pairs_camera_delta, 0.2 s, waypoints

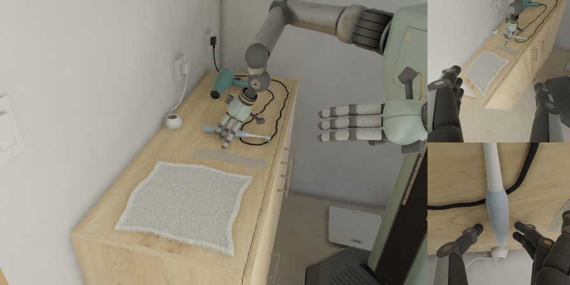R 42 -44 1260, -44 67 60, -32 51 -80, 56, tips 0 -38 145, 23 103 128, 0 36 146, -23 33 147. L 272 -18 681, -53 14 84, 84 19 50, 126, tips 0 76 145, 23 -74 147, 0 -74 147, -23 -74 147. Camera 655, 0 -85 -53

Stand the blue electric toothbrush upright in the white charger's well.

R: position x=-1 y=+0 z=+0 rotation rx=-0.1 ry=-0.1 rz=+0.1 grip=+1 thumb thumb_x=+0 thumb_y=-1 thumb_z=+0 index index_x=+0 index_y=+0 index_z=+0 middle middle_x=+0 middle_y=+0 middle_z=+0 ring ring_x=+0 ring_y=+1 ring_z=+0 | L: position x=+0 y=+1 z=+1
